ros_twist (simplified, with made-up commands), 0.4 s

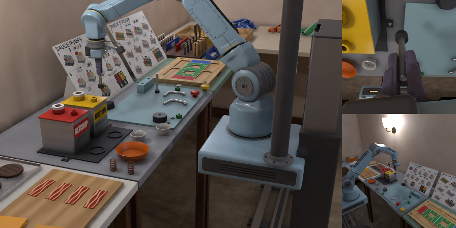R 631 0 199, 0 -1 -100, 25 -97 1, 8. Base. Camera -178 1432 688, 32 -87 -38, -94 -34 -1

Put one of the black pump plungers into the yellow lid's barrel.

twist: {linear: {x: 0.051, y: 0.204, z: 0.074}, angular: {x: 0.00, y: 0.00, z: 0.00}}
gripper: {position: 0.000}
cmd_vel: {linear: {x: 0.000, y: 0.000}, angular: {z: 0.000}}
